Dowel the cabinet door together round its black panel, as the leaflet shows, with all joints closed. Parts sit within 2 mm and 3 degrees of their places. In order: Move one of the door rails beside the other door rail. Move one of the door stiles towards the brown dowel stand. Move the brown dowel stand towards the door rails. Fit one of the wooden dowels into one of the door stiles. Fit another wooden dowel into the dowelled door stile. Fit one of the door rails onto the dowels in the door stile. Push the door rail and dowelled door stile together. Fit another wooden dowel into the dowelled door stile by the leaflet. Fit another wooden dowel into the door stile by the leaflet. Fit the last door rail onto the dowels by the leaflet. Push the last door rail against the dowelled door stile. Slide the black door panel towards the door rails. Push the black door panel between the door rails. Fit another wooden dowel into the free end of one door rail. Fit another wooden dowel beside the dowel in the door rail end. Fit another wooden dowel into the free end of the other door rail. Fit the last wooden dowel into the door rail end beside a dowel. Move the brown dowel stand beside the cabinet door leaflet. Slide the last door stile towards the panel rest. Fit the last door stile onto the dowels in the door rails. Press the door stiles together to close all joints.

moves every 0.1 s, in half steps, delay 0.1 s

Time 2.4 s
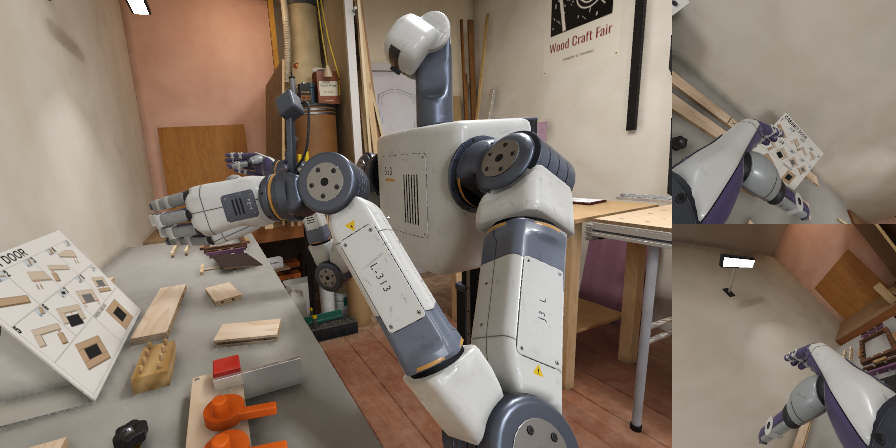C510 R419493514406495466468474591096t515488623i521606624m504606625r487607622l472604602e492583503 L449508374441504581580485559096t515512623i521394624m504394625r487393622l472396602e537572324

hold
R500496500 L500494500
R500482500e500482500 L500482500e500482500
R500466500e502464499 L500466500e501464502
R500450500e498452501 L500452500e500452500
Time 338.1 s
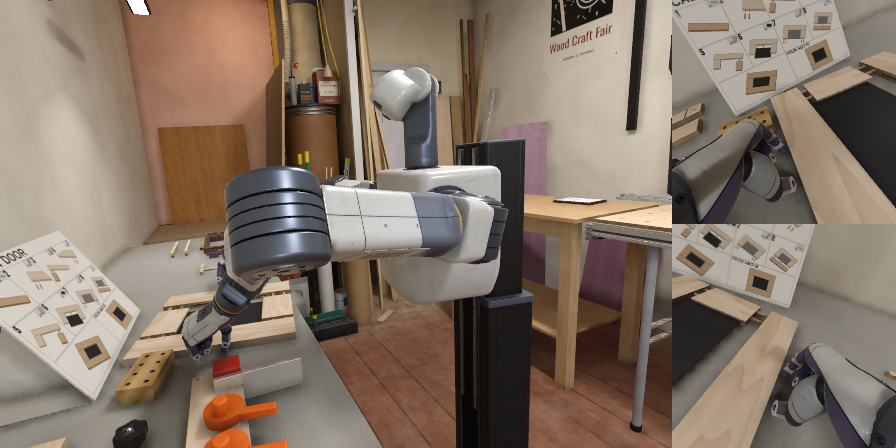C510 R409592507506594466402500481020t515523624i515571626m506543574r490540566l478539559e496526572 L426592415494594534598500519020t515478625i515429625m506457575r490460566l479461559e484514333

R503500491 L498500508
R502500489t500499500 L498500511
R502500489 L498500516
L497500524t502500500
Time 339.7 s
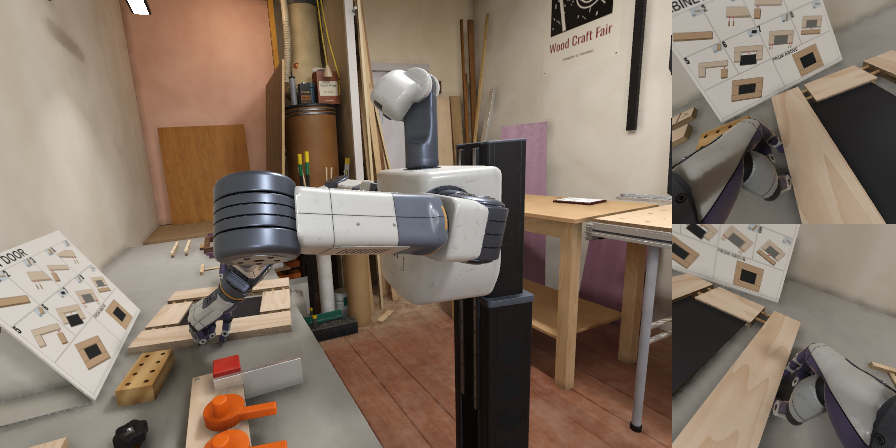C510 R408592516505595468401500485020t513523624i514572625m506543574r490540566l478539559e500526574 L423592429492595530597501524013t509468622i513424625m506457571r491460562l479461556e475514347

Rt508495501 Lt506502501i502511499m500500497l500500498
Rt504501500i502496500 Lt506504501i502509499m500500497r500500497l500500498
R506502469t503507499i502492499m500500497r500501498l501500498 Lt506505501i502508499r499499498l500499498
Rt503511498i503489498r500500497 Lt506506502i502507500m500499499r499498499l500499499
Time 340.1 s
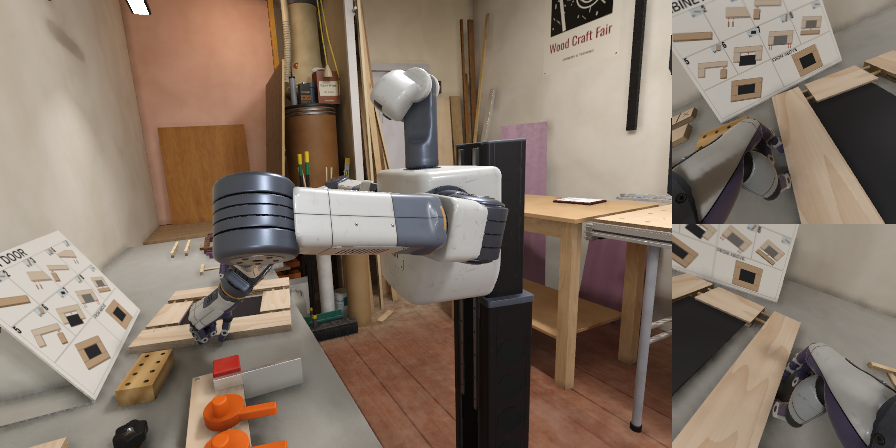C510 R408592516505595468401500485019t513524624i514572625m506543574r490540566l478539559e500527574 L423592429492595530597501524014t509469622i513424625m506457567r490460559l479460554e475514347

R508502468t503509499i502490498m500500497r500500497l501500497 L508500540m500500501r499499501l500499501
R508502466t503505500m500500497r500500497 L512500543t506503501i502509499
R509500463t502500500i502493499m500500497r500500497l500500498 L514500546m500500501r500500501
R509500460t503497501i502494500m500500497r500500497l500500498 L512502547t506505502i502508499
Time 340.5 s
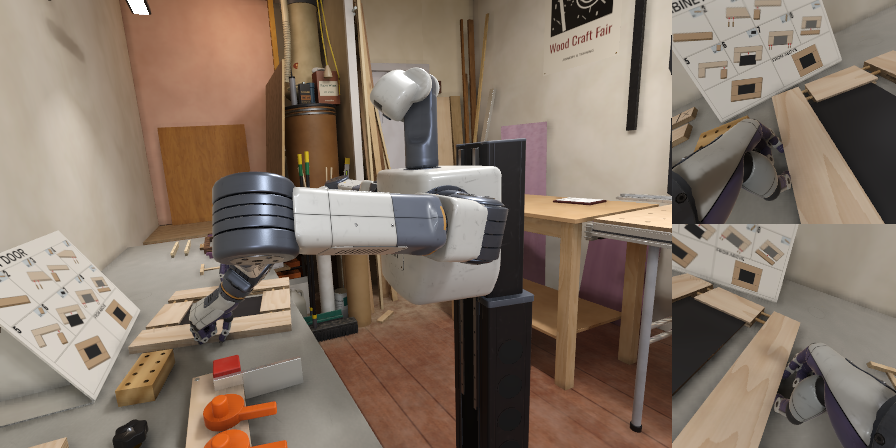C510 R408592516505595468401500485013t513530623i514572625m506543570r490540562l479539556e500527574 L423592429492595530597501525014t508468622i513422626m506457568r490459560l479459555e475514348

R510500457t503496501i502496500m500500497r500501498l500501498 L510500547t507504502i503511499m500500501
R510502454t503496501m500501499l500501499 L508500548t507500501i503516498m500500499
Rt503495501i502497500m500500501r500501501l500500501 Lt508496500i504521497m500499498r500499498l500500498
Rm500500503r500500502 Lm500500497r500499497
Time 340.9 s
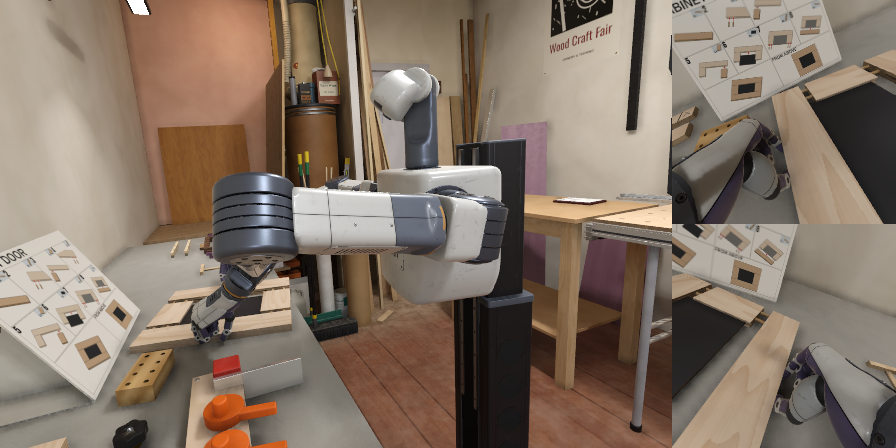C510 R408592516504595469401500486014t512529623i514572625m506544567r490541560l479540554e500527574 L424592430491595530597501525013t508467622i513421625m506456568r490459560l479459555e475514348

Rt503495501i501497500m500500503r500500503l500499502 Li504520497m500500497
R509502456m500500503l500500502 Lt508499500i504519497m500500497r500499498l500499498
Ri501497500 Lt507500501i503518498m500499498r500499498
R507502457t503496501m500500502r500500501l501500501 Lt507501501i503517498
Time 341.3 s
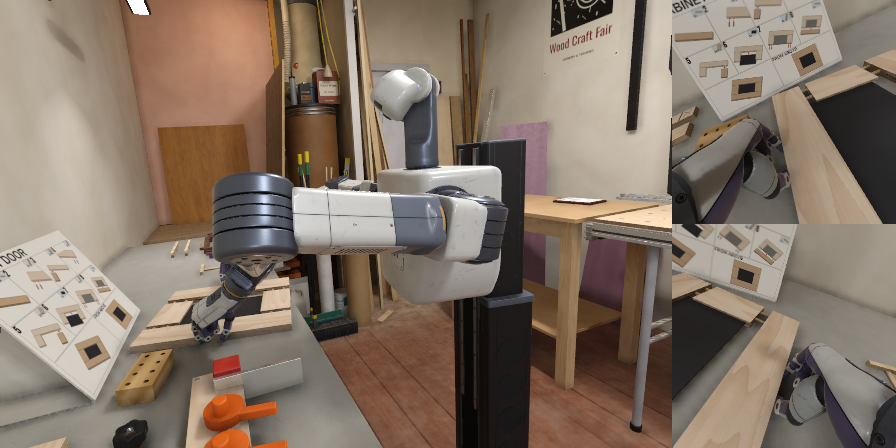C510 R408592516504595469401500487016t512527623i514573625m506543571r491541563l478540557e500527574 L424592430491595530597501526013t508466622i513421625m506456564r490458557l478459552e475514348

R505502465t503495501i501498500r500500502l501500501 L506500537t507504502i503514499m500500502r500501501l501501501
R505502475t503494501i501500500m500500502l500500502 L506500527t507510502i503509500m500501507r500503504l501502505e500502500
R503502486t503493501i501501500m500500502r499500502 L506500516t506514502i502505500m500500508r500502508l501502507e505500489
R499502496t503494501i501502500m500500502 L508500504t507514502m500500506r500501507e509500482
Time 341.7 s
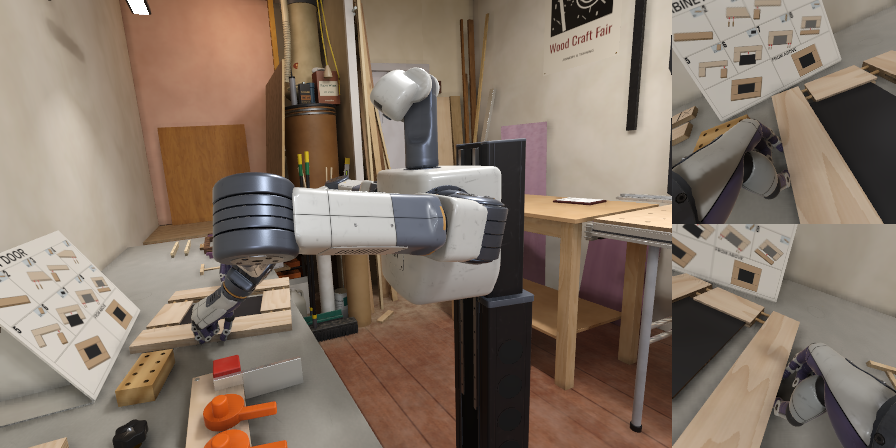C510 R408592516505595468401500485019t512525624i514573625m507543572r490541565l479540558e500527574 L424592430492595531597501524015t509469622i513422626m506456568r490460559l479460554e476514347

R499502506t504494501r500499501l500499501 L506500494t508513502i502505500m500500505l500500504e512500478
R498500516t504494501i502502501 L503500483t508510502i502506500r500500502e511500481
R498500518t503494501 L502500482t507507501i502505500r500500502l500500501
R497500517497498499500t500497500 L503500483503502501500i500501500r500500501
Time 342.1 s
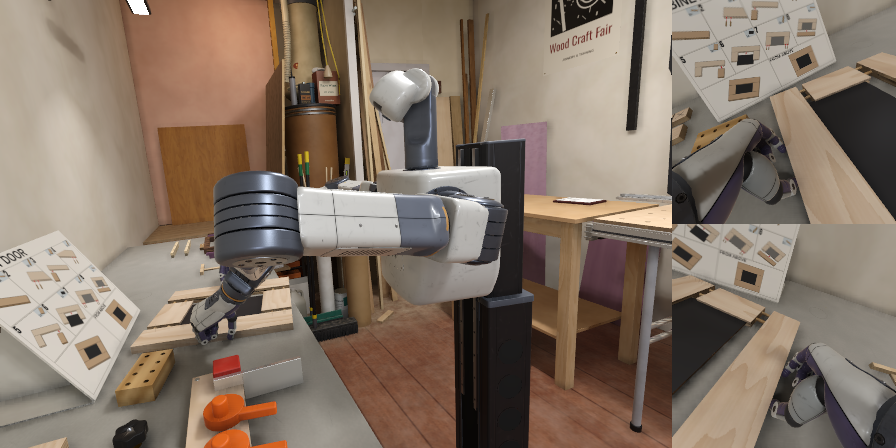C510 R408592518506594467402500482025t516519625i515575626m507543574r490540566l478539560e501527574 L425591427493594533598500520027t516484625i515427626m506456574r490460565l479461559e478514343

R498502511486498497500t499501500i500499500 L502498489510502501500t499498500i500499500
R497502509472500495500i499499499 L501494490517500503500t497496500
R497502507467500494500 L499494496514500503500t497496500
R498502508465500495500
